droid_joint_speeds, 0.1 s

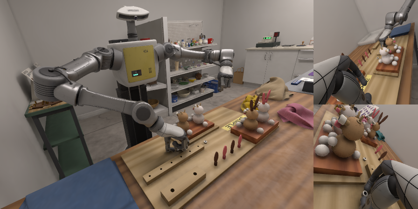R joints 67 60 -89 109 60 -27 23, 641 -144 15, 4 5 -100, 58 81 7, 6, tips 17 35 122, 18 66 124, 7 47 80, -11 43 71. L joints 20 76 -19 130 85 -50 8, 532 275 145, 1 -26 -97, -71 68 -18, 9, tips 17 -33 122, 18 -69 124, 7 -47 80, -11 -43 71. Torso joints 676. Base. Camera 1024 -452 441, -79 47 -39, 55 83 -9

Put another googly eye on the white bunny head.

[0.00, 0.00, 0.00, 0.00, 0.00, 0.00, 0.00, 1.00, 0.001, 0.009, -0.004, 0.001, -0.010, 0.001, 0.000, 0.000, 0.000, 0.000, 0.000, 0.000, 0.00, 0.00, 0.00, 0.00, 0.00, 0.00, 0.00, 0.92, 0.000, 0.000, 0.000, 0.000, 0.000, 0.000, 0.000, 0.000, 0.000, 0.000, 0.000, 0.000, 0.000, 0.000, 0.000, 0.00]
